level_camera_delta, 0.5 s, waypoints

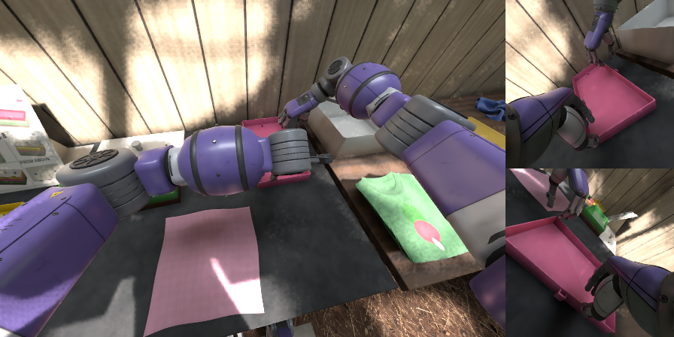R 147 403 525, -5 97 22, -98 0 -21, 22, tips 15 28 124, 21 66 125, 4 65 125, -13 66 122. L 54 401 306, 0 100 0, 20 0 -98, 22, tips 15 -28 124, 21 -66 125, 4 -65 125, -12 -66 122. Base. Camera 480, 0 78 63, 100 0 0

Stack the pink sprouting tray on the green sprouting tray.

R502546500500500500500t500500500i500500500m500500500r500500500 L502546500500500500499t500500500i500500500m500500500r500500500 B500500500
